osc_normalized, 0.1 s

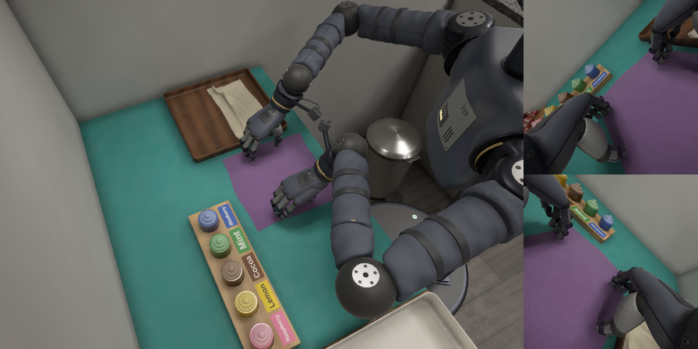R 546 -27 27, 1 0 -100, 77 64 1, 69, tips 15 5 124, 21 89 126, 4 89 125, -13 89 122, -28 91 109. L 452 132 27, 1 1 -100, -93 -36 -1, 69, tips 15 -5 124, 21 -89 125, 4 -89 126, -13 -90 122, -27 -92 108. Base. Camera 482 622 837, 6 -57 -82, -99 -12 0

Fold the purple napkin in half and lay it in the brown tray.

[-0.002, 0.002, -0.027, 0.000, 0.000, 0.000, -0.45, 0.000, 0.000, 0.000, 0.000, 0.000, 0.000, 0.000, 0.000, 0.000, 0.000, 0.000, 0.000, 0.000, 0.000, 0.000, -0.001, 0.001, -0.027, 0.000, 0.000, 0.000, -0.45, 0.000, 0.000, 0.000, 0.000, 0.000, 0.000, 0.000, 0.000, 0.000, 0.000, 0.000, 0.000, 0.000, 0.000, 0.000, 0.000, 0.000, 0.000]
